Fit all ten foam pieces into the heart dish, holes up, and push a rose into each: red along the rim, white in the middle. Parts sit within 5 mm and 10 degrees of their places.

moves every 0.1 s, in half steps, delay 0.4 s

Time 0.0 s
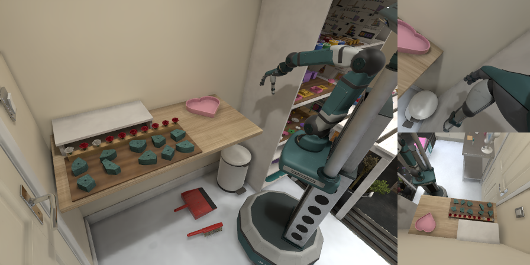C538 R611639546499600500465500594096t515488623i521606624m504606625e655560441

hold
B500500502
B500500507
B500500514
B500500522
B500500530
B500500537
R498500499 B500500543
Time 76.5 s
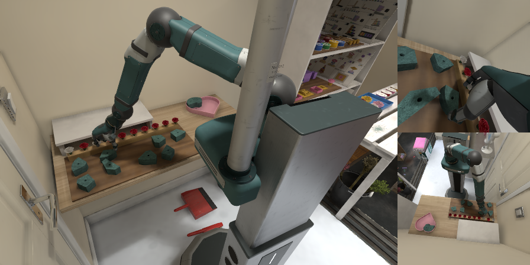C538 R407663428502600506403500524047t515504624i515588625m506543574e478535408

hold
hold
hold
Rt500512500i500487500
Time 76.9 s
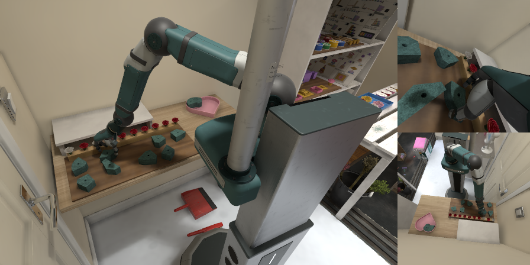C538 R407670429502600506403501523043t515507624i515586625m506544574e476541408

hold
Rt500511500i500488500
Rt500498500i501500500
Rt501499500i501498500m500500499
Rm500500498
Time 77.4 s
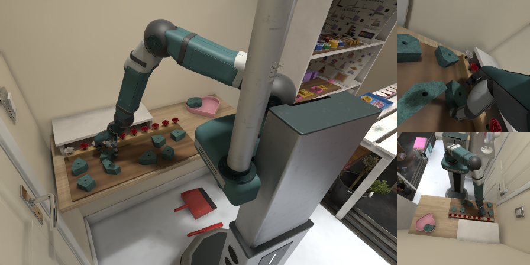C538 R407671429502600506403501523035t515512624i515580625m506544574e476541408

R500500500497504501500t500502500i500497500m500500497
R499500502492512504500t500503500i500497500
R501502503486522506500
R505502504477534507500t500504500i500497500m500500499
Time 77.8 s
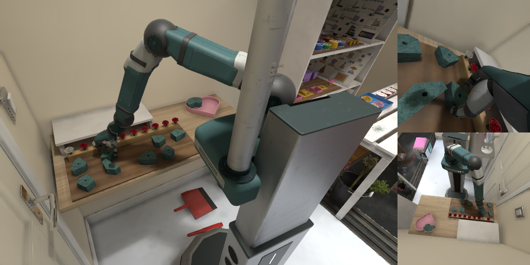C538 R407671429502600506403501523032t516513625i515576625m506544573e476541408

R507502504471542512500
R506502506470548516500
R507504504471546520500
R508504502470546522500
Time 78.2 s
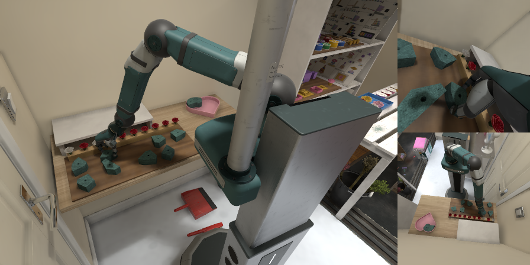C538 R407671429499600497407500537031t515514625i515576626m506544571e477541409

R510504503471544526500
R511504504471542531500
R512504502473540533500
R510506501475536534500
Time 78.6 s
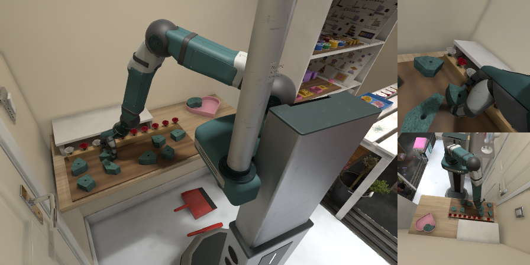C538 R408671429481596479424500566030t515515625i515575626m506544570e477542411

R508506501480528531500i500496499
R506504500486518525500
R504502499491510516500t499503500
hold
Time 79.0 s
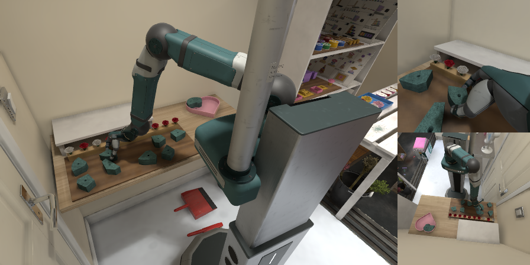C538 R409671429457585471444500583030t515515625i515575626m506544570e477544412

hold
R500500500500500500500
hold
hold
